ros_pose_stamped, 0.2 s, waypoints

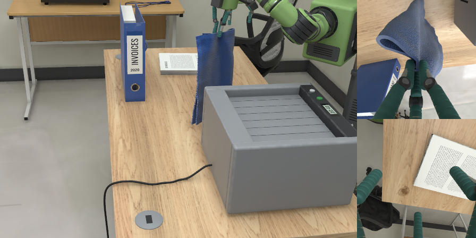R 474 54 225, 0 0 -100, 0 100 0, 102. L 275 544 344, 14 4 -99, -86 50 -10, 8. Camera -484 1851 839, 50 -72 -48, -81 -58 4
right_pose: {position: {x: 0.4740, y: 0.0537, z: 0.2253}, orientation: {x: 0.000, y: 1.000, z: 0.000, w: 0.000}}
right_gripper: {position: 0.1019}
left_pose: {position: {x: 0.2753, y: 0.5436, z: 0.3444}, orientation: {x: -0.498, y: 0.864, z: -0.019, w: 0.069}}
left_gripper: {position: 0.0082}

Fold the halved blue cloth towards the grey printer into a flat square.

right_pose: {position: {x: 0.4739, y: 0.0536, z: 0.2253}, orientation: {x: 0.000, y: 1.000, z: 0.000, w: 0.000}}
right_gripper: {position: 0.1020}
left_pose: {position: {x: 0.2753, y: 0.5435, z: 0.3445}, orientation: {x: -0.498, y: 0.864, z: -0.020, w: 0.069}}
left_gripper: {position: 0.0084}
